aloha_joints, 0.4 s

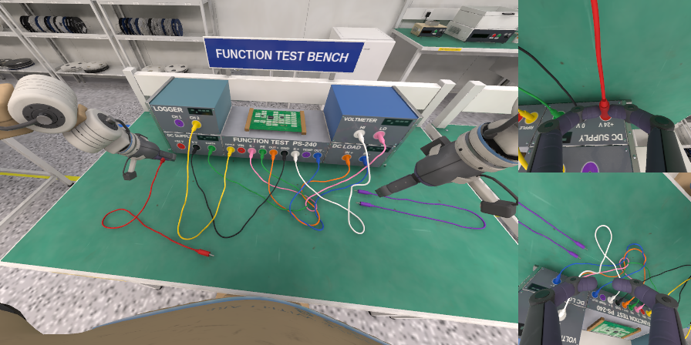R joints 122 50 -88 137 -84 17 62, 338 -246 1042, 26 14 -96, -48 88 0, 19, tips 0 -18 130, 0 17 130. L joints 103 61 -105 115 -63 -21 48, 475 359 934, 52 -2 -85, 3 100 -1, 7, tips 0 12 130, 0 -12 131. Torso joints 484. Base. Camera 99 8 1349, 64 6 -77, 10 -99 0
[1.798, 1.066, -1.828, 2.001, -1.093, -0.366, 0.837, 0.05, 0.000, 0.012, 0.130, 0.000, -0.012, 0.131, 2.126, 0.870, -1.537, 2.389, -1.463, 0.292, 1.078, 0.15, 0.000, -0.018, 0.130, 0.000, 0.017, 0.130, 0.484, 0.000, 0.000, 0.000]

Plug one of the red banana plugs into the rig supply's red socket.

[1.669, 0.975, -1.850, 1.854, -0.951, -0.455, 0.786, 0.00, 0.000, -0.006, 0.117, 0.000, 0.017, 0.107, 2.127, 0.871, -1.536, 2.391, -1.463, 0.293, 1.079, 0.15, 0.000, -0.019, 0.130, 0.000, 0.017, 0.130, 0.484, 0.000, 0.000, 0.000]
